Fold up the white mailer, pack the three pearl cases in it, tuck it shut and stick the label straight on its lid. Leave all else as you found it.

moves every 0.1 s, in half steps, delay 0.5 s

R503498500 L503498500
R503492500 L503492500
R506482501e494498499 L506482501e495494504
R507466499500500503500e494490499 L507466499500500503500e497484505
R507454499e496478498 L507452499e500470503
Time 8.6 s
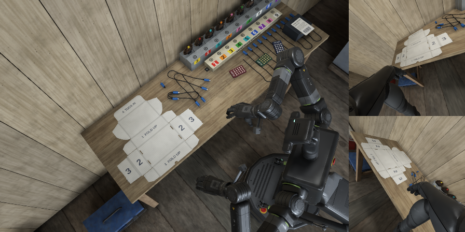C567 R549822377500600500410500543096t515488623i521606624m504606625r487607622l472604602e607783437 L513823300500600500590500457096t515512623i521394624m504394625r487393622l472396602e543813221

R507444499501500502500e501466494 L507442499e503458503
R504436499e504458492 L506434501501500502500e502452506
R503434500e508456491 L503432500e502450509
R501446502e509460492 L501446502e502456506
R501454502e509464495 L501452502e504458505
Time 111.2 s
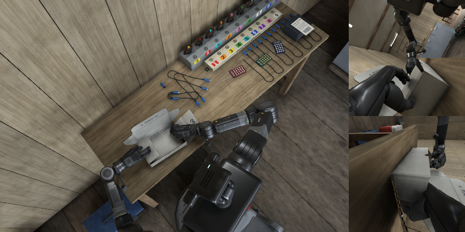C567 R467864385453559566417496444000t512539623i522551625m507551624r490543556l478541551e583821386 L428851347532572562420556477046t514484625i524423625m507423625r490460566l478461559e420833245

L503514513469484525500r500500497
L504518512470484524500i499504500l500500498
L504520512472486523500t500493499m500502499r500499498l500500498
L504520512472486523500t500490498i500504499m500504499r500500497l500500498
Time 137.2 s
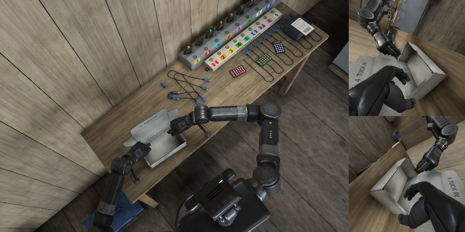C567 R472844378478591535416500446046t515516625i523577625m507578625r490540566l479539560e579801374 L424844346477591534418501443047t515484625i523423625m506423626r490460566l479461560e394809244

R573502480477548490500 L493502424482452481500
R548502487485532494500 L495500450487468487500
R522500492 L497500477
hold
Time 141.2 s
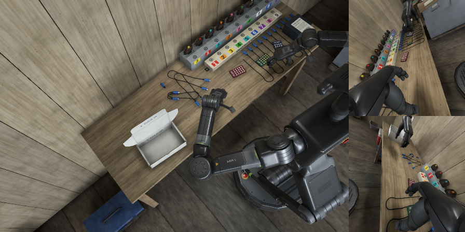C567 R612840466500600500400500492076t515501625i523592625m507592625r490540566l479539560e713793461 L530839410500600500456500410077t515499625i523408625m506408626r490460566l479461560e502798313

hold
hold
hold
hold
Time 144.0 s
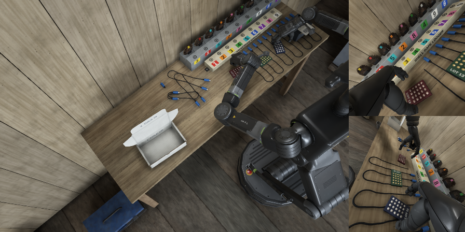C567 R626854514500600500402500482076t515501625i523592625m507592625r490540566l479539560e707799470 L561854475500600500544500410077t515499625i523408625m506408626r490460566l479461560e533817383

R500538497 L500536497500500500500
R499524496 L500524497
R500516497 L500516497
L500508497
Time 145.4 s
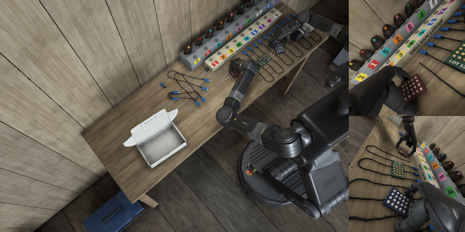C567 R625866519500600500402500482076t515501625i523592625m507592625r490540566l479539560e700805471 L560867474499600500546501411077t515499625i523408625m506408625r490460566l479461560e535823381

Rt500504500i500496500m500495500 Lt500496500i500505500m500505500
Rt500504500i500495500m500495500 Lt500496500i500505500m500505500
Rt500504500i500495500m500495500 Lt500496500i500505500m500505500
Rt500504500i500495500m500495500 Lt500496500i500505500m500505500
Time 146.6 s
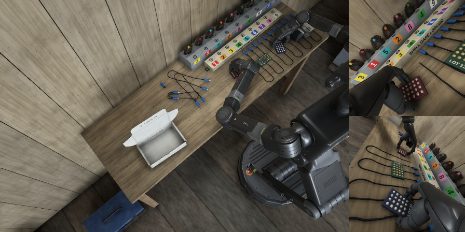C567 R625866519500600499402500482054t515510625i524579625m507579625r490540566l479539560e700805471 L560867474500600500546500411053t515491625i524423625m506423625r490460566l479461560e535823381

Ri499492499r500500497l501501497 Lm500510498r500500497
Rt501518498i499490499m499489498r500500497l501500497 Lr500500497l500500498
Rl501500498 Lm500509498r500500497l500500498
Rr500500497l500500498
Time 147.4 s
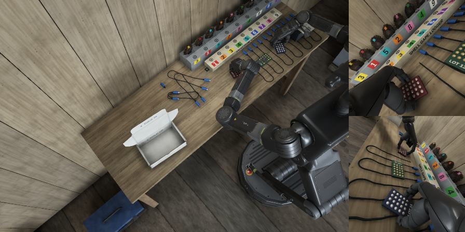C567 R625866519500600499402500482050t515513624i523578625m506578625r491540561l479539555e700805471 L560867474500600500546501411050t515489624i523425626m506424625r490460560l479460554e535823381

hold
Rr500501499
Lt500481498r500499499l500500499
Rr500501499l500501499
R500494497 L499494498
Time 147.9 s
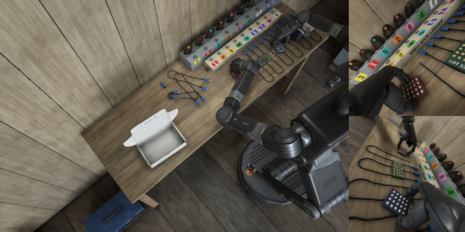C567 R625866519500600499402500482050t515512625i523577625m506577625r490541558l479539553e700805471 L560867474500600500546501411050t515489624i523425626m506424625r490459557l479459552e535823381

R500488497 L499486498e495488504
R499472498 L499472498
R499454498 L500454497
R499436498 L500440497
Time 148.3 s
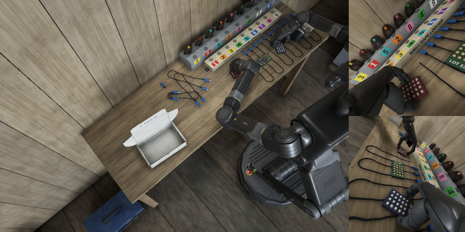C567 R625866519500600499402500482050t515512624i523577625m506577625r490541557l478540552e700805471 L560867474500600500546500411050t515489624i524425625m506424625r490458556l478458551e535823381

R499424496 L500426497t502481498r500499500
R497434497 L500434497
R499460498 L500462497
R499486498
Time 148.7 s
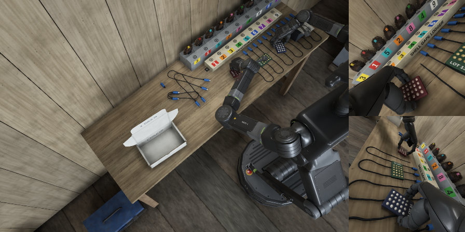C567 R625864519500600499402500482050t515513624i523577625m506577625r490542556l478541551e700804471 L560864474500600500546500411050t514489624i524425625m506424625r490458556l478458551e535822381

hold
hold
L500496497
hold
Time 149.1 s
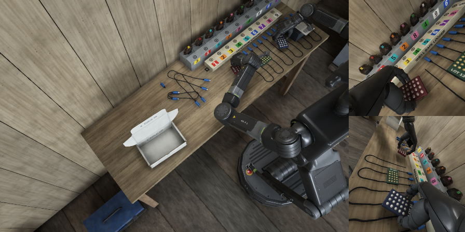C567 R625852519500600500402500482050t515513624i523577625m506577625r490542556l478541551e702800472 L560852474499600500546501411050t514489624i524425625m506424625r490457556l478458551e533817383

R499496496
R498494494
L499498498
Lt503481498
hold
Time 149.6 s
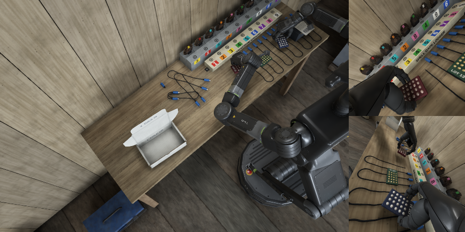C567 R625852519500600499402500482050t515513624i523577625m506577625r490542556l478541551e702799472 L560852474500600500546500411050t514489624i524425625m506424625r490457556l478458551e533817383

hold
R499472483e513486500 L498462476500518500500
R498448466500502500500e527474499 L498430453500538500500
R496432447500504500500 L495422433500552500500
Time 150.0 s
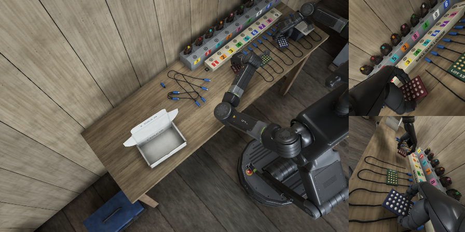C567 R625851518500600499402500482050t515513624i523577625m506577625r490542556l478541551e702799472 L560852474500600500546500411050t514489624i524425625m506424625r490457556l478458551e533817383

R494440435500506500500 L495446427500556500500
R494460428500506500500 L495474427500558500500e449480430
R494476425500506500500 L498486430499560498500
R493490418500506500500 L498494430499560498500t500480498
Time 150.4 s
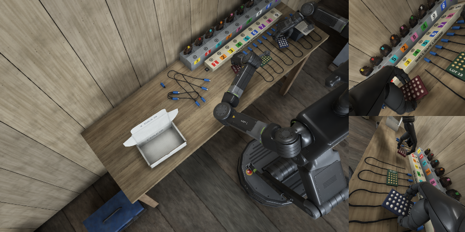C567 R625849517500600499402500482050t515513624i523577625m506577625r490542556l478541551e703799472 L560849472500600500540500408050t516490624i524425625m506424625r490457556l478458551e532816383

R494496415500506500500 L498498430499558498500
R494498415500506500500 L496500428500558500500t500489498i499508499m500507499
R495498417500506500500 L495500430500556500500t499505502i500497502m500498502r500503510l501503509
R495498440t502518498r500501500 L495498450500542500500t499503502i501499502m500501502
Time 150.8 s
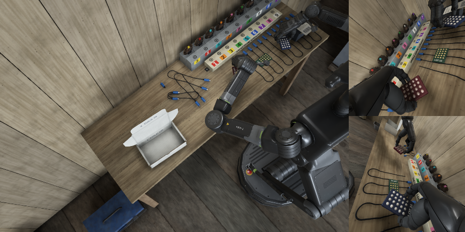C567 R624839506500600500401500486050t515513624i523577625m506577625r490542556l478541551e711794470 L560840459499600501505501400050t516490624i524425625m506425625r490457556l478458551e522812371

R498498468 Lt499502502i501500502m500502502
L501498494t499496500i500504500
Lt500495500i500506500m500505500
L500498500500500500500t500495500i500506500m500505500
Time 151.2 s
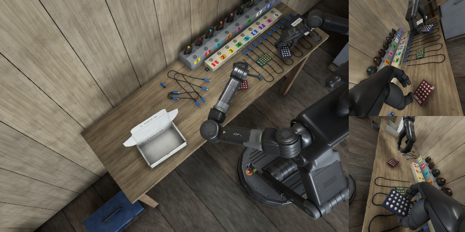C567 R623839491500600500401500490050t515513624i523577625m506577625r490542556l478541551e717793467 L559839447499600500468500405017t516468622i523437623m506435623r490457556l478459551e515809359

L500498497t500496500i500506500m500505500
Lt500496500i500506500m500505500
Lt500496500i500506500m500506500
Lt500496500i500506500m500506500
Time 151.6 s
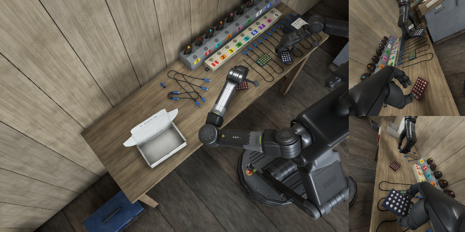C567 R622839485500600500400500491050t515512624i523577625m506577625r490543556l478541551e719793466 L559839442499600500455500411019t515470624i524437626m506437626r490460566l479461559e513808353

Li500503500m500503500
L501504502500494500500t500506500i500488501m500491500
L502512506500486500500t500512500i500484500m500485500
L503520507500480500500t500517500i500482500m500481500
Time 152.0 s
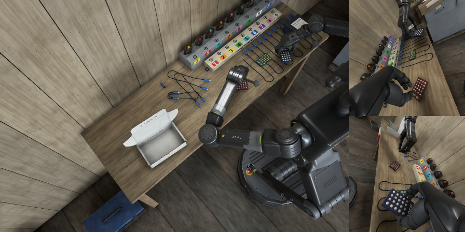C567 R622839485500600500400500491050t515512624i523577625m506577625r490543556l478541551e719793466 L559839442499600500455500411007t515465624i524444626m506443626r490460566l479461560e513808353

L505522509500478500500t500518500i500482499m500482500
L505522509500476500500t500518500i500482499m500482500
L506522511500476500500t500518500i500482499m500482500
L503522510500476500500t500515500i500486500m500486500
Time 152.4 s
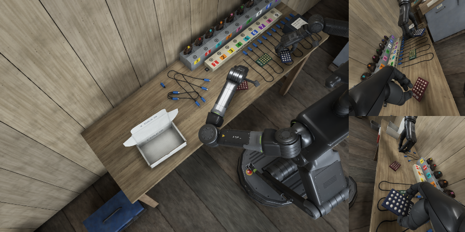C567 R622839485500600500400500491050t515512624i523577625m506577625r490543556l478541551e719793466 L559840443499600500457500410009t515465624i524442627m506442626r490460566l479461560e513808353

Rt500518498 L503522510502476499500t500509500
L503522510502476499500
L505522509500478500500
L503522510501478502500
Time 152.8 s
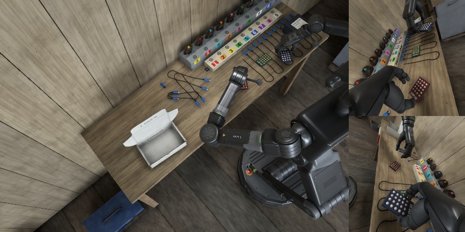C567 R622839485500600500400500491050t515512624i523577625m506577625r490543556l478541551e719793466 L560844445500600500471500404054t515487625i524419626m506418626r490460566l479461560e514811355

L505522509500476500500
L503522510500476500500
L503522510500476500500
L503516507500482500500
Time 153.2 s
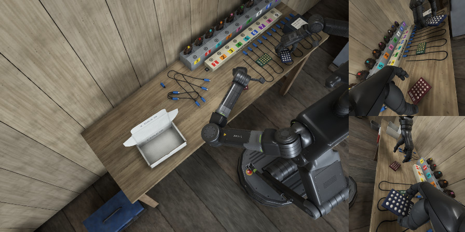C567 R622839485500600500400500491050t515512625i523577625m506577625r490543556l478541551e719793466 L560849447500600500486500401077t515499625i524408626m506407626r490460566l479461560e517815356

hold
hold
hold
hold
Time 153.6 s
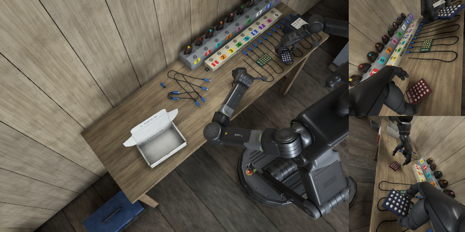C567 R622839485500600500400500491050t515512625i523577625m506577625r490543556l478541551e719793466 L561853449500600500501500400077t515499625i524408626m506407626r490460566l479461560e519818358

hold
L497498497
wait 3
L502522496501500502500t500498500i500501500m500503500
L502546493t500496500i500503500m500504500
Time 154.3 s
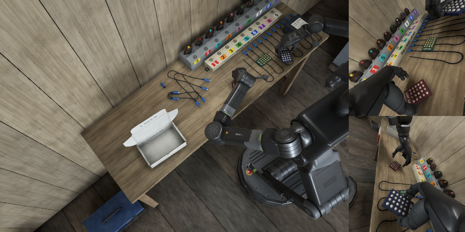C567 R622839485500600500400500491050t515512625i523577625m506577625r490543556l478541551e719793466 L561855450500600500507500400077t515499625i524408626m506407626r490460566l479461560e521820360

L502558493m500504500
L499546496t500496500i500503500m500505500
L499530498t500496500i500503500m500505500
L499518498t500496500i500503500m500505500
Lt500496500i500503500m500505500
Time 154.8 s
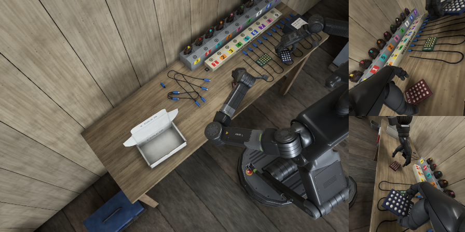C567 R622839485500600500400500491050t515512625i523577625m506577625r490543556l478541551e719793466 L561856450500600500507500400076t515499625i524408626m506408626r490460566l479461560e521821359

Lt500496500i500503500m500505500
Lt500496500i500503500m500505500
Lt500496500i500503500m500506500
Lt500496500i500504500m500506500
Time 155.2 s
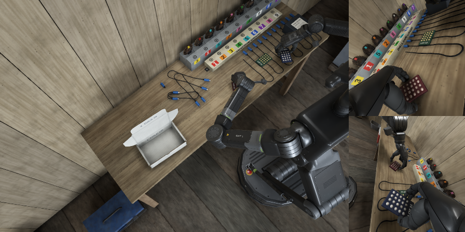C567 R622839485500600500400500491050t515512625i523577625m506577625r490543556l478541551e719793466 L561866450500600500507500400066t515494625i524412626m506414626r490460566l479461560e523825357

L500500497t500501500i500504500m500501500
Li500504500
Li500505499m500500499
Li500506500
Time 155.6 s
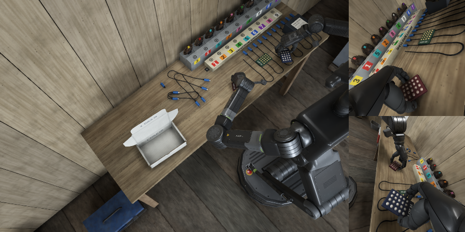C567 R622839485500600500400500491050t515512625i523577625m506577625r490543556l478541551e719793466 L561867450500600500507500400057t515489625i524415626m506420626r490460566l479461560e523825357

L500498497i500502500
Rt502519498m500492499 L500490497t500492499i499503499m500504499r500500499l500499499
L500478497t501483499i499506499m500508499r500500497l501499498
L499450496500502500500t501478497i499509499m500510498l501500497e486476508
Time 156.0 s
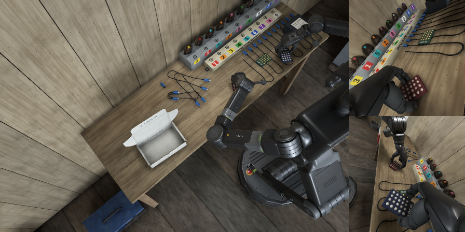C567 R622839485500600500400500491050t515512625i523577625m506577625r490543556l478541551e719793466 L561867450499600500507500400054t515490625i524420626m506421626r490460566l479461560e523825357

L499424493500506500500i499510499r500500497l501500497e479462509
L497404487500514500500t501479497i499512498m500511497r500500497
L498400481502522499500m500512497r500500497l500500498
L496414473500534500500r500500497l500500498
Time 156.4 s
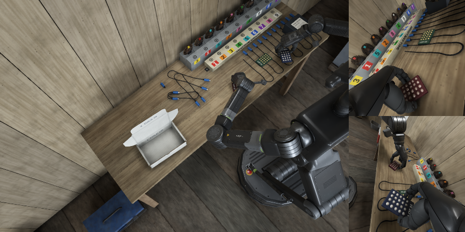C567 R622839485500600500400500491050t515512625i523577625m506577625r490543556l478541551e719793466 L561867450500600500507500400053t515490625i524423625m506422625r490460566l479461559e523825357

L495432465500542500500
L494458461500546500500m499511497r500499497l500499498
L494472461500548500500
L494484461500548500500
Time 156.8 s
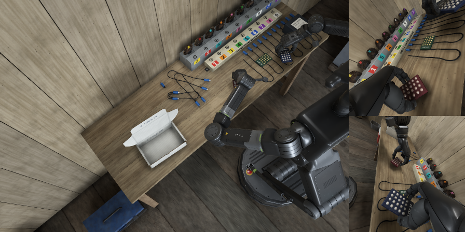C567 R622839485500600500400500491050t515513625i523577625m506578626r490543556l478541551e719793466 L561855449500600500503500400050t515487624i524423625m506423625r490460562l479461556e520819358

L494490461500548500500r500499499l500499498
L494494461499548498500
L494496461499548498500
L494496461500548500500r499499499l500499499
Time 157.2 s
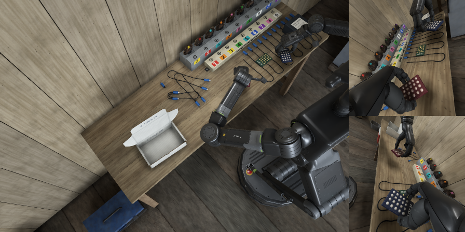C567 R622839485500600500400500491050t515513625i523577625m506578626r490543556l478541551e719793466 L560842443499600500479500402050t515488625i524423625m506423625r490460559l479460554e515811354

L494498461500546500500
L497498474500532500500
hold
L500496497
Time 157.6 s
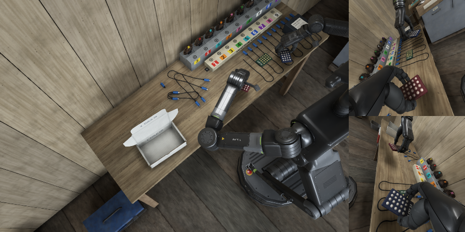C567 R622839485500600500400500491050t515513625i523577625m506578626r490543556l478541551e719793466 L559840436499600500450500413050t515488625i524423625m506423625r490459557l478459551e512808348

hold
hold
L500498497 B500502500
B499506500
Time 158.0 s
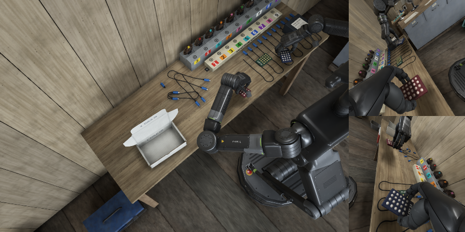C567 R622839485500600500400500491050t515513625i523577625m506578626r490543556l478541551e719793466 L558840430500600500428500431050t515488625i524423625m506423625r490458556l478458550e511807345

B499513500
R498496494 B498521500
B497528501
B496535501
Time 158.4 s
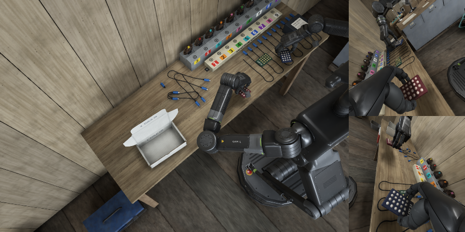C567 R622839485500600500400500491050t515513625i523577625m506578626r490543556l478541551e719793466 L558839430500600500427500432050t515488625i524423625m506423625r490458556l478458550e511807345

B496541501
B496547501
B495553501
B495558501
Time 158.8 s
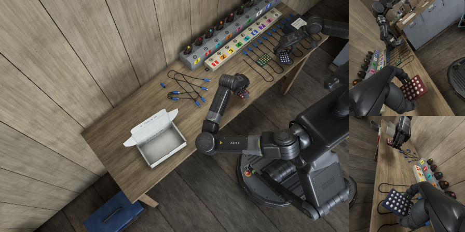C567 R619839482500600500400500491050t515513625i523577625m506578626r490543556l478541551e716793463 L555839427500600500427500432050t515488625i524423625m506423625r490458556l478458550e507807342

B494563501
B494565502
B493569502
B493572502
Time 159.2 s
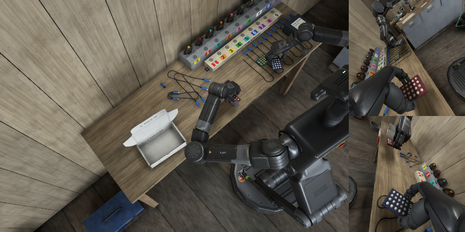C567 R606839472500600500400500491050t515513625i523577625m506578626r490543556l478541551e703793453 L542839416500600500427500432050t515488625i524423625m506423625r490458556l478458550e495807331

B493573501
B493574501
B493575501
B492576502
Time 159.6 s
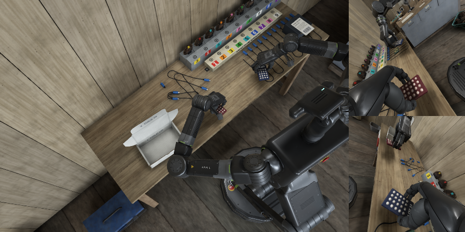C567 R585839456500600500400500490050t515513625i523577625m506578626r490543556l478541551e683793438 L522839400500600500427500431050t515488625i524423625m506423625r490458556l478458550e475807315

B492573502
B493572502
B494569501
B494567501
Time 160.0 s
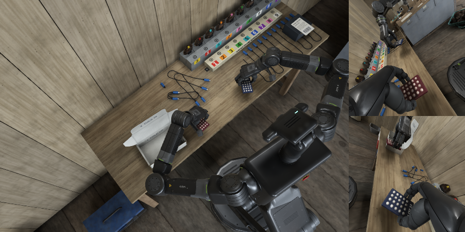C567 R561839437500600500401500490050t515513625i523577625m506578626r490543556l478541551e659793420 L498839381500600500428500431050t515488625i524423625m506423625r490458556l478458550e452807296

B494563501
Rt500518497i499490498m500491498 B494558502
B495552501
B495547501
